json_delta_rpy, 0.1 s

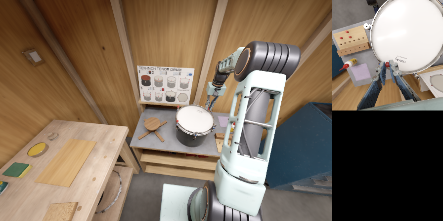R 596 -96 269, -1 0 -100, 1 100 0, 13. Base. Camera 0 144 808, 70 7 -71, 11 -99 0

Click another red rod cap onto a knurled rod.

{"arm": {"position": {"x": 19.7, "y": 20.2, "z": 2.1}, "grip": 0.05}}
